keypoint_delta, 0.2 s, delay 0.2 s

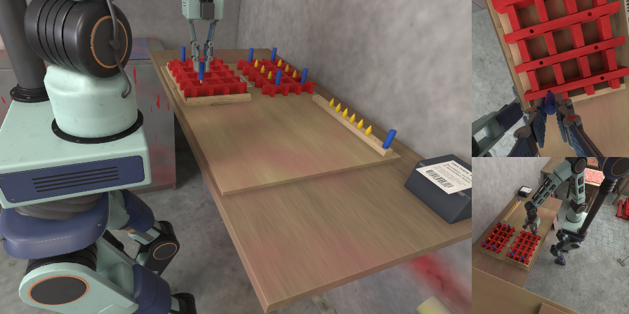R -70 291 828, 1 100 -1, 93 -1 36, 15. Base. Camera 1273, 6 59 80, 100 -10 0

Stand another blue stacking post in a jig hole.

R497503501514499505486499495 B500500500
